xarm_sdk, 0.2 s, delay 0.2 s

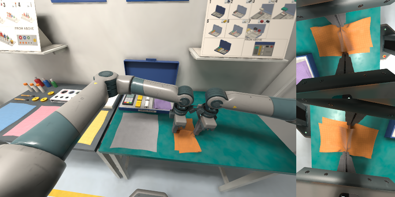R 482 -234 22, 0 0 -100, 100 0 0, 2. L 482 -110 22, 0 0 -100, -100 1 0, 2. Base. Head 6 40. Camera 140 7 546, 76 8 -65, 11 -99 0
right.set_servo_cartesian([482.0, -234.3, 22.0, 179.9, 0.1, 89.9])
right.set_gripper_position(11)
left.set_servo_cartesian([482.3, -110.0, 21.6, 179.9, -0.1, -90.6])
left.set_gripper_position(12)
base.move(0.0, 0.0, 0.0)
head.move(6.1, 40.1)

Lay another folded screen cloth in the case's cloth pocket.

right.set_servo_cartesian([482.6, -234.0, 47.1, 179.9, 0.2, 89.9])
right.set_gripper_position(0)
left.set_servo_cartesian([482.0, -109.9, 46.5, 180.0, -0.1, -90.5])
left.set_gripper_position(0)
base.move(-0.1, -0.1, 0.0)
head.move(6.0, 40.0)
